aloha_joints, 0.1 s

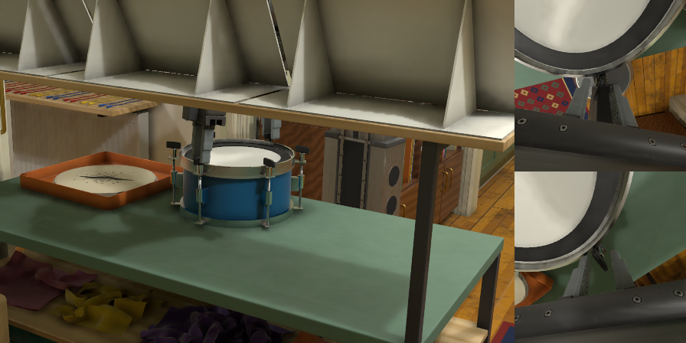R joints 106 -16 -137 64 -46 27 -162, 616 35 980, 14 2 -99, 34 94 7, 30. L joints 104 -9 -110 123 -64 0 21, 322 -7 979, 0 0 -100, -32 -95 0, 30. Torso joints 799. Base. Camera 1733 1101 1386, -75 -61 -27, -64 77 3
[1.820, -0.152, -1.917, 2.149, -1.116, 0.008, 0.360, 0.27, 1.847, -0.282, -2.383, 1.109, -0.798, 0.469, -2.825, 0.27, 0.799, 0.000, 0.000, 0.000]

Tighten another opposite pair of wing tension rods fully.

[1.821, -0.152, -1.917, 2.149, -1.117, 0.008, 0.360, 0.27, 1.847, -0.282, -2.383, 1.109, -0.798, 0.468, -2.825, 0.27, 0.799, 0.000, 0.000, 0.000]
